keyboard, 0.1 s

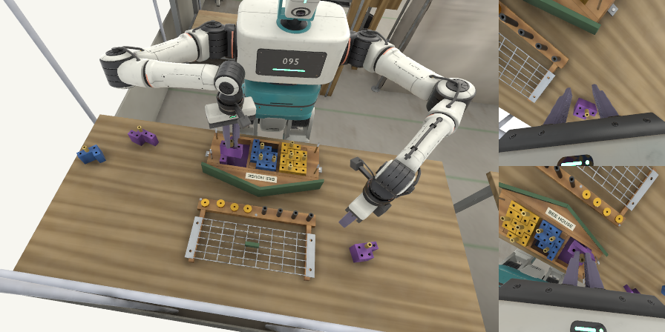R -31 696 486, -1 100 0, -96 -1 -29, 13. L 331 760 271, -1 100 1, 76 0 65, 50. Base. Camera 878, 3 87 50, 100 -4 0

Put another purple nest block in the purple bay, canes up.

R> d3 f13 w2 q1 x13 L> d15 s17 q4
